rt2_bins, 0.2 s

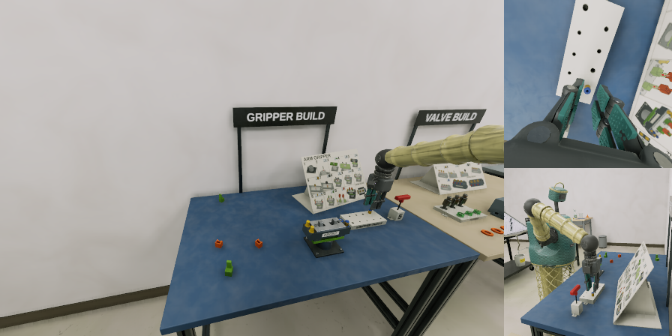R 812 -612 80, 0 1 -100, 98 18 0, 26. Base. Camera 143 -4 559, 92 -3 -39, -3 -100 0

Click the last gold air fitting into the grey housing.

0 127 128 118 126 128 128 206 128 128 128
